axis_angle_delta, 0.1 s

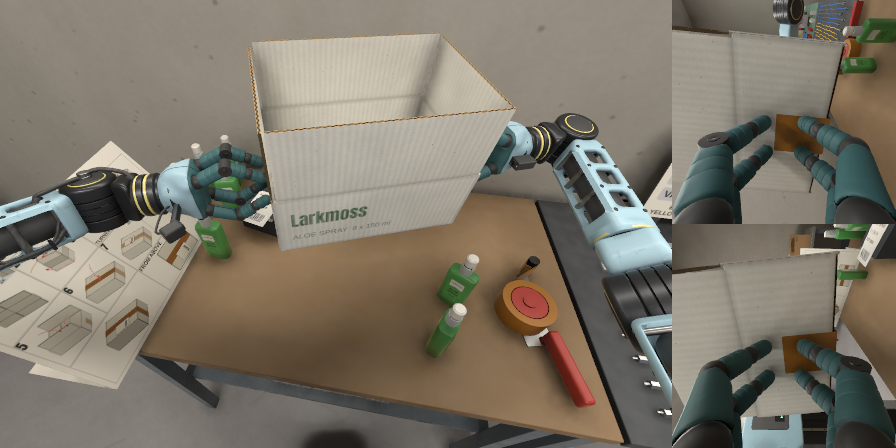R 538 -182 352, -21 98 1, 0 1 -100, 25, tips 18 -20 130, 19 21 131, -19 19 130, -19 -18 129. L 473 117 349, 21 -98 -1, 0 1 -100, 26, tips 18 22 131, 19 -21 131, -19 -20 131, -19 19 130. Base. Head 0 49. Camera 125 2 648, 66 0 -75, 0 -100 0

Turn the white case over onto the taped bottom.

right position: 0.3 0.5 -0.2; rotation: -0.91 0.08 0.41 0.5; gripper: 2.7; thumb: 0.0 0.0 0.0; index: 0.0 0.0 0.0; middle: 0.0 0.3 0.1; ring: 0.0 -0.3 0.1
left position: 0.4 -0.6 0.0; rotation: -0.96 0.14 -0.25 0.6; gripper: 2.6; thumb: 0.0 -0.1 0.0; index: 0.0 0.0 0.0; middle: 0.0 0.0 0.0; ring: 0.0 0.1 0.1
base: 3.1 -0.4 -1.2
head: -0.1 0.0
